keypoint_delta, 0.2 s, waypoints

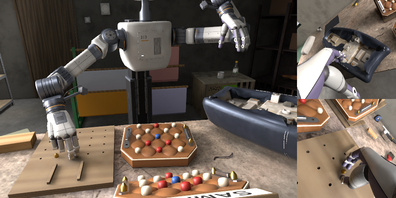R -261 403 578, 0 100 0, 54 0 -84, 23, tips 15 28 124, 24 66 126, 6 65 125, -10 40 66, -22 39 59. L 344 125 913, 0 100 0, -38 0 92, 96, tips 15 12 123, 21 -106 124, 4 -106 125, -13 -107 122, -28 -104 102. Base. Camera 436, -1 36 93, 100 2 0

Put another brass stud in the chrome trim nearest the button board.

R501501500507500486490500514t500508500i500489500m500493501l500500500 L500500499 B500500500
